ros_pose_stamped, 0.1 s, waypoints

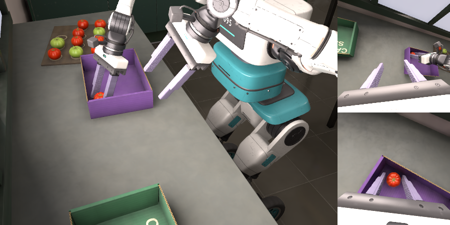R 594 -27 27, 39 11 -91, 26 -96 0, 60. L 481 222 224, 46 -32 -83, 10 -91 41, 75. Base. Camera 714 852 673, -30 -71 -63, -92 39 0
right_pose: {position: {x: 0.5945, y: -0.0268, z: 0.0269}, orientation: {x: -0.969, y: -0.130, z: -0.207, w: 0.030}}
right_gripper: {position: 0.0595}
left_pose: {position: {x: 0.4814, y: 0.2218, z: 0.2242}, orientation: {x: 0.951, y: 0.098, z: 0.223, w: 0.191}}
left_gripper: {position: 0.0751}
base: {forward: 0.0000, left: 0.0000, turn_left: 0.000}

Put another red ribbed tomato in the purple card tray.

right_pose: {position: {x: 0.5944, y: -0.0274, z: 0.0281}, orientation: {x: -0.970, y: -0.130, z: -0.205, w: 0.028}}
left_pose: {position: {x: 0.4814, y: 0.2217, z: 0.2243}, orientation: {x: 0.950, y: 0.098, z: 0.223, w: 0.193}}
